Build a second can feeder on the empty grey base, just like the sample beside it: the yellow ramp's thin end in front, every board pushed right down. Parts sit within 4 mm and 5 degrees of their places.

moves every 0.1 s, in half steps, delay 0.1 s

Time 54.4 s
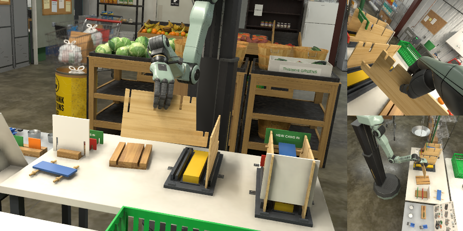C516 R497594618496599485526487404000t521550648i527571648m504566649r484578646e522581723

R523494484504464503500
R521496483504464503500
R520496481504464503500
R521494479504464503500
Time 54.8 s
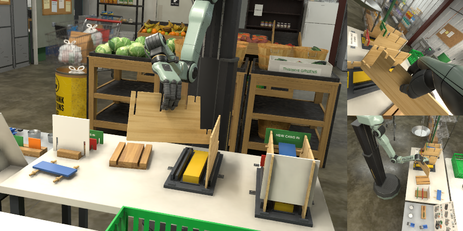C516 R502594615497599487552491415000t521550648i527571648m504566649r484578646e519578715

R521496479504464503500
R521496479504464503500
R520496477504464503500
R519496475505464502500
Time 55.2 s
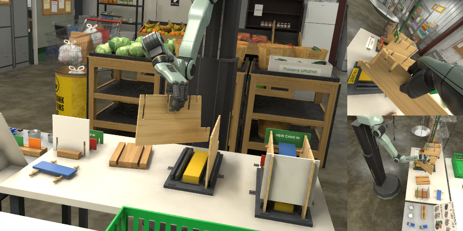C516 R507593610498599489574494433000t521550648i527571648m504566649r484578646e515573705

R518500473506464499500
R520500472506464499500
R518500473505464502500
R515502472507464501500
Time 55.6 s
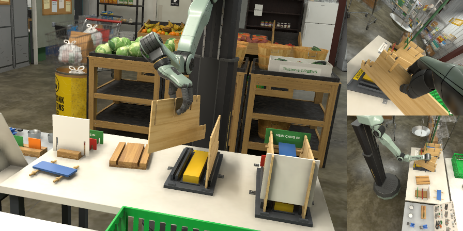C516 R511594604500600494590498456000t521550648i527571648m504566649r484578646e513565693

R515502472508466498500
R513502473508468498500
R512504474508472498500
R511506477508474498500
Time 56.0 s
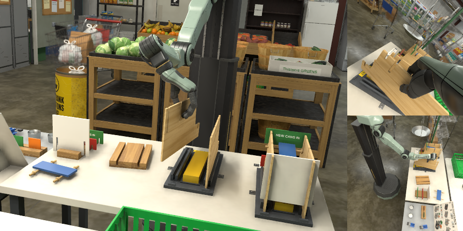C516 R514595598501600500598499481000t521550648i527571648m504566649r484578646e511553680

R506508481506478499500
R505512487505482497500
R504516491504488498500
R502518495
